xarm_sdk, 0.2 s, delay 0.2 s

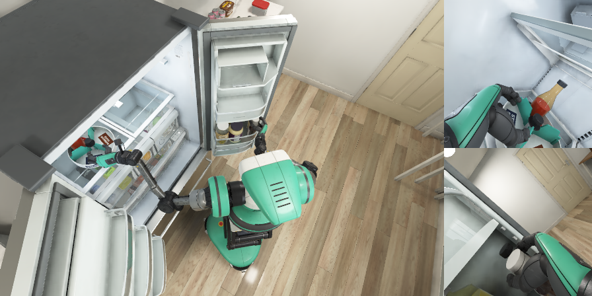R 507 -111 417, 91 40 -7, 40 -92 -1, 45, tips 15 16 125, 23 75 125, 7 76 126, -10 43 56, -22 41 51. L 308 760 587, 76 54 -36, 57 -82 -3, 56, tips 15 -11 124, 24 -82 125, 6 -83 125, -10 -40 66, -22 -39 59. Base. Camera -319 283 1615, 47 -11 -87, -16 -99 4
right.set_servo_cartesian([507.3, -111.2, 416.8, -175.3, -85.8, 18.8])
right.set_gripper_position(396)
right.move_thumb(15.0, 15.7, 124.5)
right.move_index(23.1, 75.1, 125.3)
right.move_middle(6.8, 75.7, 126.0)
right.move_ring(-9.8, 42.6, 56.2)
right.move_little(-21.8, 41.4, 51.2)
left.set_servo_cartesian([307.8, 760.3, 586.9, -175.3, -68.9, 30.4])
left.set_gripper_position(500)
left.move_thumb(14.7, -11.1, 124.3)
left.move_index(24.1, -82.1, 125.4)
left.move_middle(6.2, -83.1, 124.8)
left.move_ring(-10.2, -40.4, 66.1)
left.move_little(-21.7, -38.9, 59.2)
base.move(0.0, 0.0, 0.0)

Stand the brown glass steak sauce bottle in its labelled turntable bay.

right.set_servo_cartesian([488.0, -119.6, 418.2, -175.4, -85.8, 18.9])
right.set_gripper_position(480)
right.move_thumb(15.1, 12.8, 124.5)
right.move_index(22.9, 80.3, 125.2)
right.move_middle(6.8, 81.7, 125.0)
right.move_ring(-9.8, 40.9, 61.0)
right.move_little(-20.7, 38.1, 57.1)
left.set_servo_cartesian([340.8, 661.8, 566.9, -172.2, -71.2, 25.8])
left.set_gripper_position(503)
left.move_thumb(14.8, -10.8, 124.3)
left.move_index(24.0, -82.3, 125.4)
left.move_middle(6.1, -83.3, 124.8)
left.move_ring(-10.3, -40.6, 65.7)
left.move_little(-20.7, -38.9, 58.5)
base.move(-0.1, -0.1, 0.0)
